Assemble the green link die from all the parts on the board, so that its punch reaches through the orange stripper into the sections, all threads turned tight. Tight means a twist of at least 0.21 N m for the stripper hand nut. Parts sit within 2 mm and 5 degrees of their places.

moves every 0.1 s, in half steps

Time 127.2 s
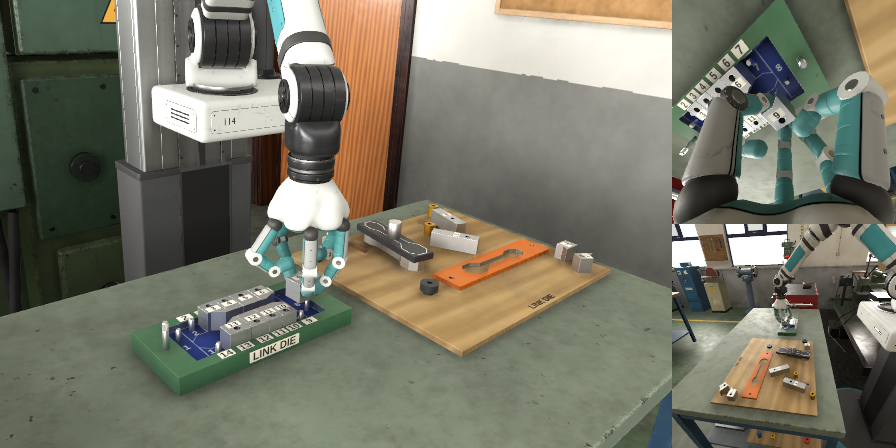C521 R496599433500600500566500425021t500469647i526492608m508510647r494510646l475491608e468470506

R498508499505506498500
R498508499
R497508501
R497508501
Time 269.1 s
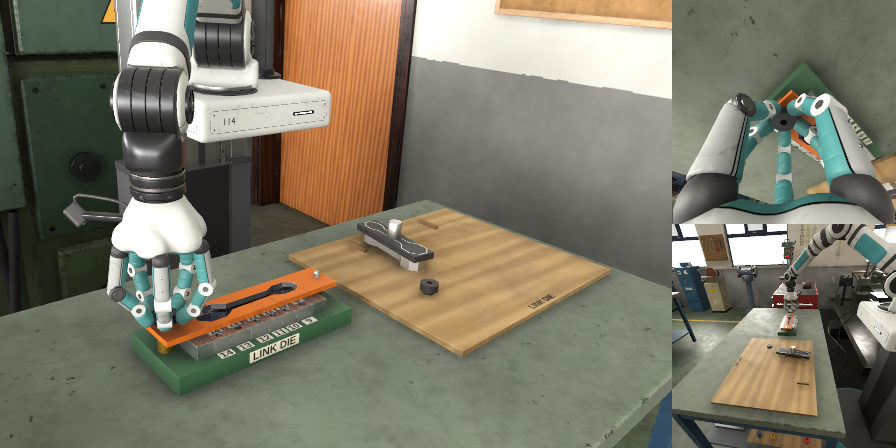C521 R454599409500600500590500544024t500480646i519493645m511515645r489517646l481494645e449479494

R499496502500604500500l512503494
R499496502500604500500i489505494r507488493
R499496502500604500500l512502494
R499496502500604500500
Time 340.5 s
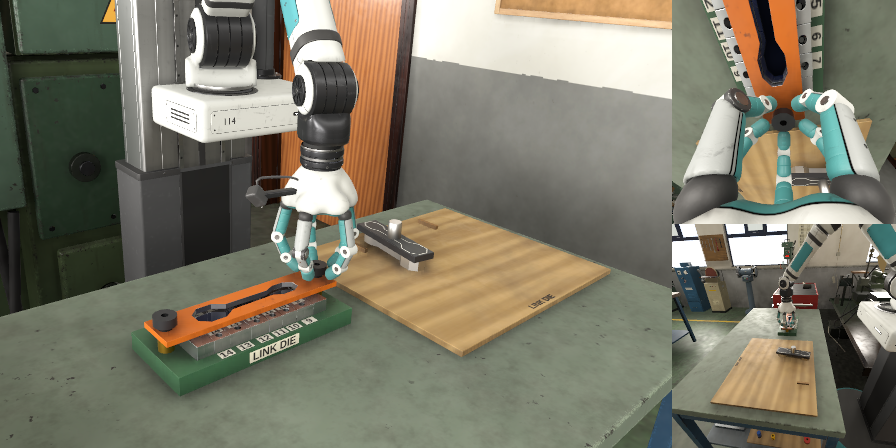C521 R499600450500600500528500596039t500472646i526492646m517522646r484522646l474492647e469463514

R499498502500398500500
R497498501498412499500
R497498501498450499500
hold
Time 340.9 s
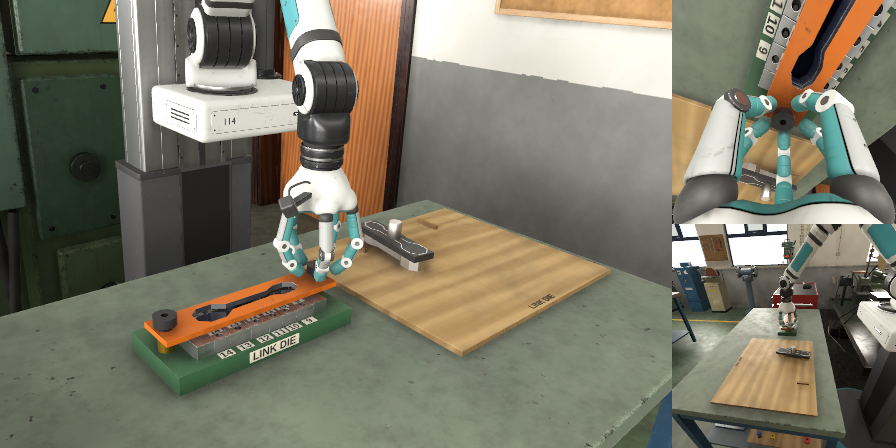C521 R499599450500600500477500597039t500472646i526492646m517522646r484522646l474492647e469463514

hold
Rl501500500
R499498502500502500500t500504500i497501500m498497500r502497500l504501500
R499498502500506500500i496501500m497497500l505502500
R498498499500516500500t500505500i496501500m497497500r503496500l505502500
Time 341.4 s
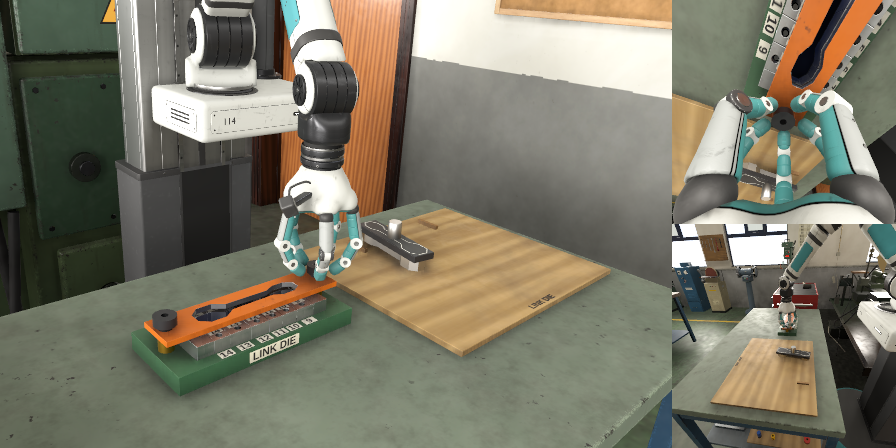C521 R499599450500600500479500598035t500475646i525492646m515521646r485521646l476492647e469463514

R498498499500548500500t500504500i496501500m497496500r503496500l505502500
R497498501500582500500t500504500i496501500r503496500l503501500
R499498502500598500500t500502499i497501499m498497499r502498499l504501498
R499500502500602500500t500505497i492503496m496494496r504493496l509502495
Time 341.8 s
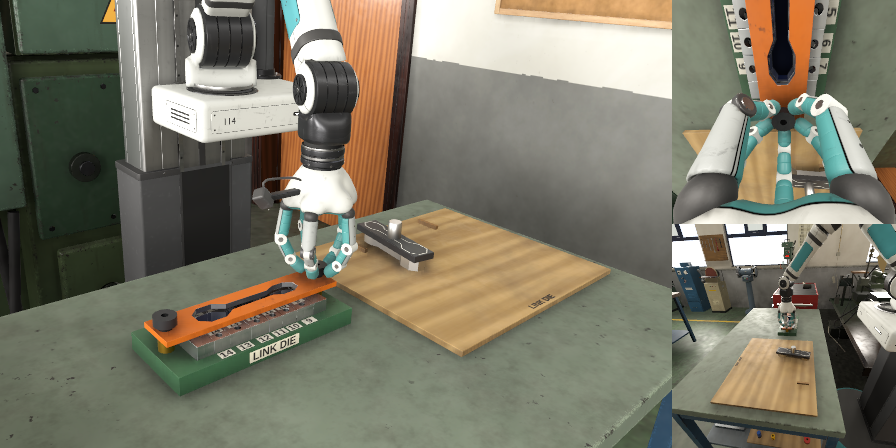C521 R499599450500600500532500595027t500479647i521493646m512517646r488518647l479494647e469463514

R497500501500602500500t500509495i488504493m493490493r507488492l515504492
R497498501500602500500i487505493m493490493r507489493l515503492
R497498501500602500500m493491494
R497498501500602500500
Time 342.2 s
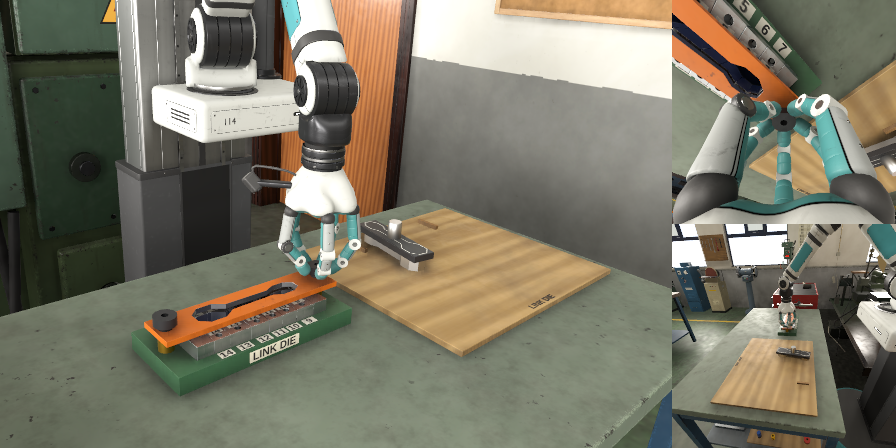C521 R499600450500600500589500545023t500480645i519494645m512516645r488516645l481495646e469463514

R497496501500602500500l515502493
R497496501500602500500
R497498501498602499500l515501493
R497498503498602499500
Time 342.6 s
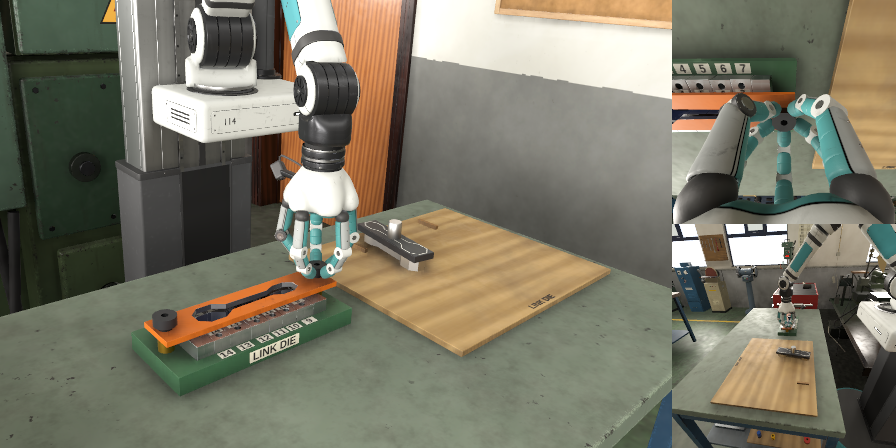C521 R499600450500600500595500469023t500480645i519494645m512516645r489516645l481495646e469463514

R497496503501602498500
R497498501501602498500
R497498501500604500500
R497496503500602500500
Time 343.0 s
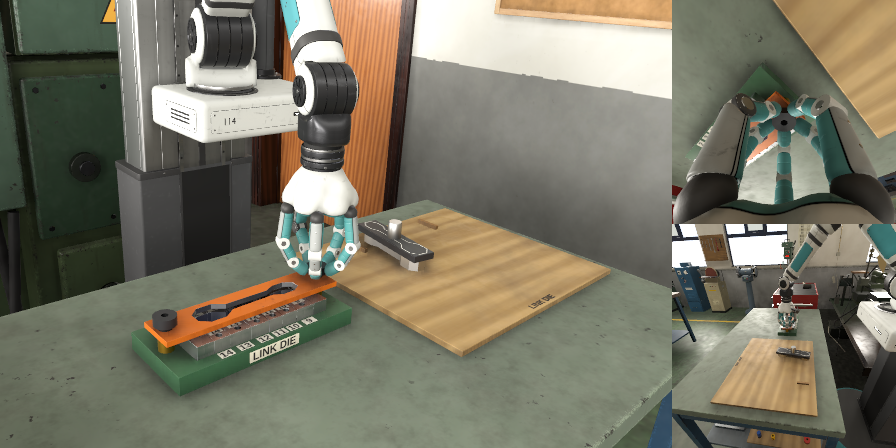C521 R499600450500600500545500411023t500480645i520494645m512516645r489516645l481495646e469463514

R497498501500602500500
R497498501500602500500
R497496503501602498500
R497498501501602498500i487503493m492492494l515500492
